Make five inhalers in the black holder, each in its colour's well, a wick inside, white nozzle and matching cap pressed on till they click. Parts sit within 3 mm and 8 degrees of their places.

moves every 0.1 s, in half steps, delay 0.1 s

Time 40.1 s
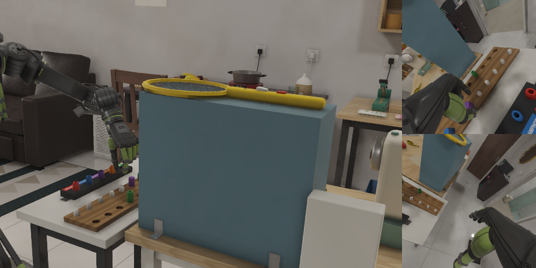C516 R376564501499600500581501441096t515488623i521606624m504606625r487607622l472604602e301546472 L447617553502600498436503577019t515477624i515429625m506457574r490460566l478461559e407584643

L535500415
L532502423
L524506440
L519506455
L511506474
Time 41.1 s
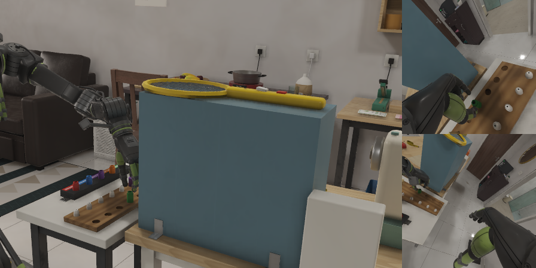C516 R376564501499600500581501441096t515488623i521606624m504606625r487607622l472604602e301546472 L456620532503600497436504576019t515477624i515429625m506457574r490460566l478461559e407582620

L500498502
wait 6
L500498502
L499498504
hold
hold
hold
hold
hold
L500516502t500498500i500503500e500500500
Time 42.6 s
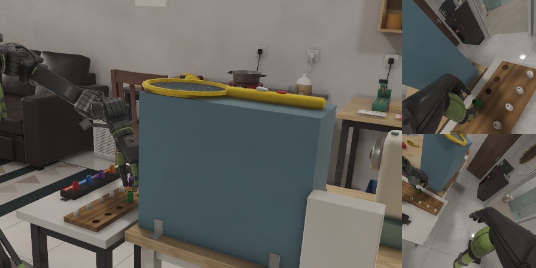C516 R376564501499600500581501441096t515488623i521606624m504606625r487607622l472604602e301546472 L456620533503600497435504576019t515477624i515429625m506457574r490460566l478461559e407582620

L500532502500502500500t501493499i501507499m500500498r500499498l501500499
L500532502t500498500i500502500m499500500r500499500l501500500
L498520500t501494499i501506499m500500499r500500499l501500499
L498508500t500501500i500501500m500500501r500500501l500500501
Lt500496499i500505499m500500499r500500499l500500499
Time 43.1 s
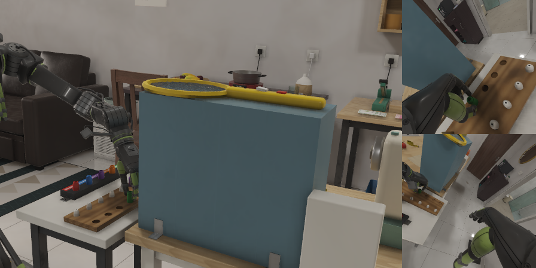C516 R376564501499600500581501441096t515488623i521606624m504606625r487607622l472604602e301546472 L457627533502600497436504577010t515471624i516435625m506457573r490460565l479461559e406583620

Lt500501500i499500500m500500501r500500501l500500501
Lt500497499i500503499m500500498r500500498l500500499
Lt500499501i500502501m500500501r500500501l500500501
hold
Lt500499501i500502501
Lt499496500i500505500
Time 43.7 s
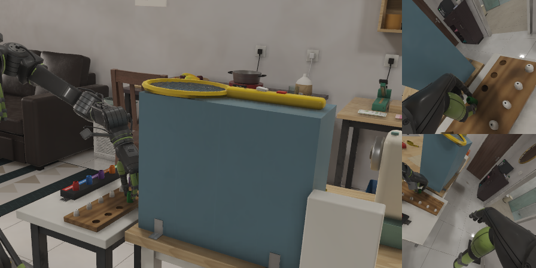C516 R376564501499600500581501441096t515488623i521606624m504606625r487607622l472604602e301546472 L457627532502600497436504577008t515470624i516438626m506457574r490460566l479461560e406583620

Li501506500
Lt500499500i500503499
Lt501495498i501506497m500500499r500500499l500500499
L498496502t502492498i501507497m500500497r500500497l501500497
L498484502t501491498i501507498
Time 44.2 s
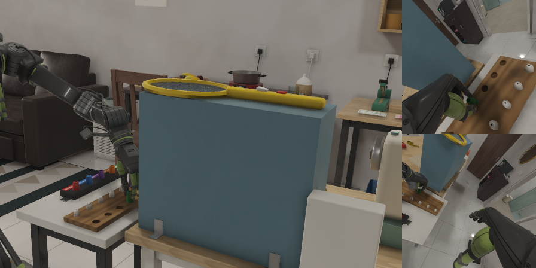C516 R376564501499600500581501441096t515488623i521606624m504606625r487607622l472604602e301546472 L456626532502600497436504577006t515469624i516441625m506457573r490460565l479461559e406583620

L499472506m500500497r500500497
L495460525m500500497r500500497l500500498
L488456549m500500497l500500498
L481462574
L477472593m500500497r500500497l500499498
